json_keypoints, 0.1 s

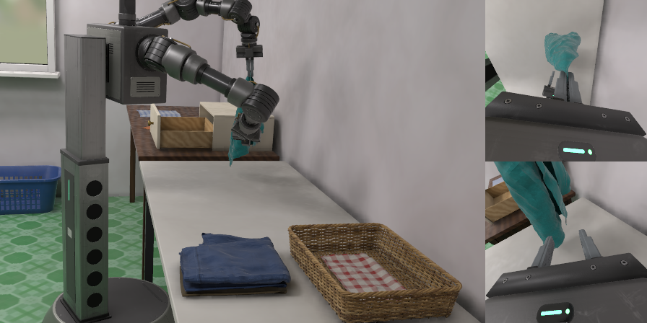R 539 -157 185, 65 64 -41, 70 -71 -1, 49. L 594 -54 449, 13 0 -99, 79 -60 10, 2. Base. Camera -822 -2004 666, 57 79 -24, 82 -57 6
{"right": {"points": [461.1, -233.7, 234.8, 514.4, -132.3, 185.2, 562.8, -181.2, 184.9]}, "left": {"points": [579.2, -53.6, 567.6, 602.9, -60.4, 449.7, 585.6, -47.1, 447.5]}, "base": [0.0, 0.0, 0.000]}

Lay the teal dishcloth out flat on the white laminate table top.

{"right": {"points": [476.9, -225.5, 223.3, 529.6, -121.7, 179.7, 576.9, -166.0, 179.7]}, "left": {"points": [579.3, -53.5, 567.7, 603.3, -60.6, 449.8, 585.2, -46.7, 447.5]}}
